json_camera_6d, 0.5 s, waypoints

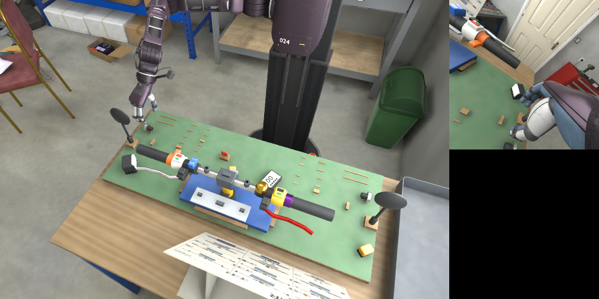R -261 -120 1005, 8 62 78, -55 68 -48, 44, tips 13 11 104, 20 68 105, 5 68 105, -8 34 55, -18 33 50. Base. Camera 1725, -5 -59 -80
{"arm": {"position": [-0.261, -0.120, 1.005], "rotation": [0.833, 0.389, -0.394, -0.547, 0.685, -0.481], "gripper": 0.044, "thumb": [0.013, 0.011, 0.104], "index": [0.020, 0.068, 0.105], "middle": [0.005, 0.068, 0.105], "ring": [-0.008, 0.034, 0.055], "little": [-0.018, 0.033, 0.050]}, "base": [0.000, 0.000, 0.000]}

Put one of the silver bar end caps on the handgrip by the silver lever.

{"arm": {"position": [-0.298, -0.123, 1.094], "rotation": [0.766, 0.492, -0.415, -0.642, 0.633, -0.434], "gripper": 0.044, "thumb": [0.012, 0.011, 0.105], "index": [0.020, 0.067, 0.106], "middle": [0.005, 0.067, 0.105], "ring": [-0.008, 0.034, 0.055], "little": [-0.018, 0.033, 0.050]}, "base": [0.000, 0.000, 0.000]}
